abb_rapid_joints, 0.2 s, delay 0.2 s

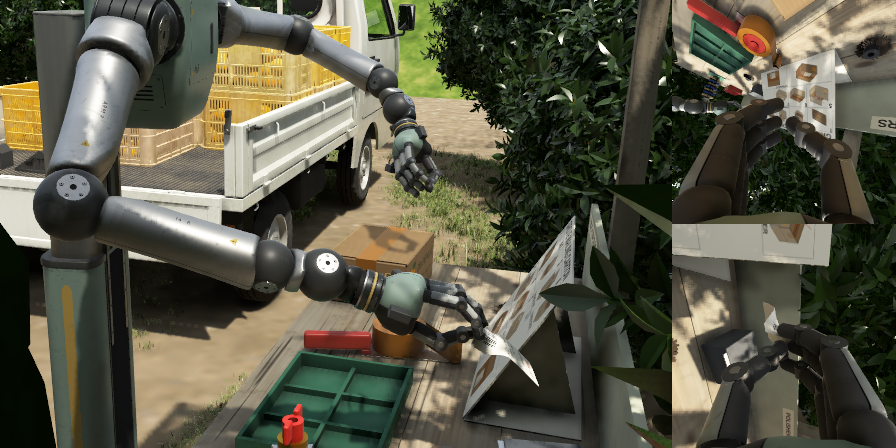R joints -9 51 -12 97 5 -12 51, 629 -446 223, 95 2 -31, 31 0 95, 0, tips 0 -5 144, 23 2 144, 0 12 147, -23 0 144. L joints 79 63 -102 99 -26 23 -13, 580 187 285, 26 -76 -60, 84 48 -24, 3, tips 0 11 145, 23 -9 147, 0 -10 147, -23 -9 147. Torso joints 867. Base. Camera 488 -1512 683, -6 96 -28, 100 7 3
T_ROB_R: MoveAbsJ [-9.2,51.2,-12.0,96.9,4.7,-11.5,50.9], vmax, fine, tool0;
T_ROB_R: g_MoveTo 0.0;
T_ROB_R: Set_thumb [0.0,-4.6,144.1];
T_ROB_R: Set_index [23.0,2.2,143.7];
T_ROB_R: Set_middle [0.0,11.5,147.0];
T_ROB_R: Set_ring [-23.0,0.5,143.9];
T_ROB_L: MoveAbsJ [79.3,63.5,-101.6,98.6,-25.5,23.0,-13.1], vmax, fine, tool0;
T_ROB_L: g_MoveTo 2.9;
T_ROB_L: Set_thumb [0.0,11.0,145.1];
T_ROB_L: Set_index [23.0,-9.4,146.7];
T_ROB_L: Set_middle [0.0,-9.6,146.7];
T_ROB_L: Set_ring [-23.0,-9.5,146.8];
Set_torso [866.6];
Set_base [0.0,0.0,0.0];

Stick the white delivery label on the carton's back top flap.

T_ROB_R: MoveAbsJ [-11.4,53.7,-14.6,107.8,0.3,-11.3,49.0], vmax, fine, tool0;
T_ROB_R: g_MoveTo 7.4;
T_ROB_R: Set_thumb [0.0,-10.8,144.1];
T_ROB_R: Set_index [23.0,7.2,144.7];
T_ROB_R: Set_middle [0.0,14.9,147.0];
T_ROB_R: Set_ring [-23.0,5.5,144.9];
T_ROB_L: MoveAbsJ [84.0,67.2,-101.2,101.6,-36.0,20.5,-7.5], vmax, fine, tool0;
T_ROB_L: Set_thumb [0.0,11.7,145.3];
T_ROB_L: Set_index [23.0,-9.7,146.8];
T_ROB_L: Set_middle [0.0,-9.6,147.1];
T_ROB_L: Set_ring [-23.0,-10.3,146.9];
Set_base [0.1,-0.1,0.0];
